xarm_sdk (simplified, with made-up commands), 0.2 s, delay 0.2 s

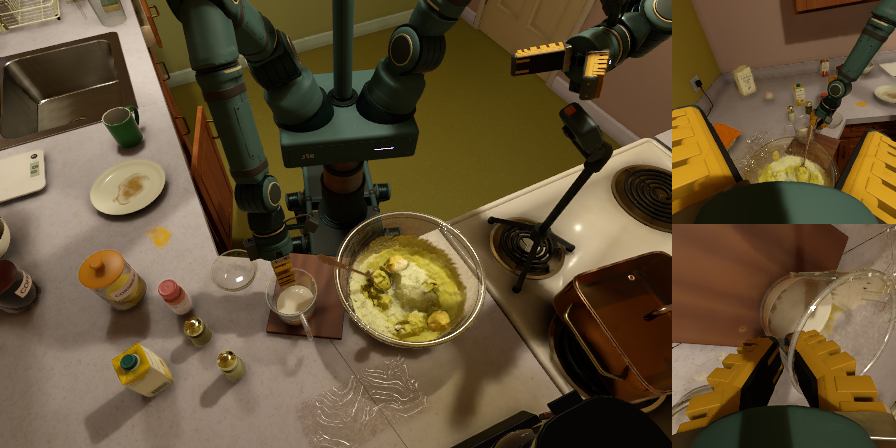R 556 -199 94, 44 12 -89, 85 26 46, 3. L 490 230 488, 35 -93 -12, -90 -30 -30, 87. Camera 941 -129 836, -56 6 -83, 12 99 -1
right.set_servo_cartesian([556.1, -198.6, 93.9, 152.8, 0.4, 106.5])
right.set_gripper_position(31)
left.set_servo_cartesian([489.8, 229.8, 487.7, -111.7, -71.1, -138.5])
left.set_gripper_position(848)

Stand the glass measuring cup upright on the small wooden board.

right.set_servo_cartesian([554.1, -197.5, 85.4, 152.5, 0.3, 106.6])
right.set_gripper_position(0)
left.set_servo_cartesian([489.3, 229.7, 487.9, -111.6, -71.1, -138.6])
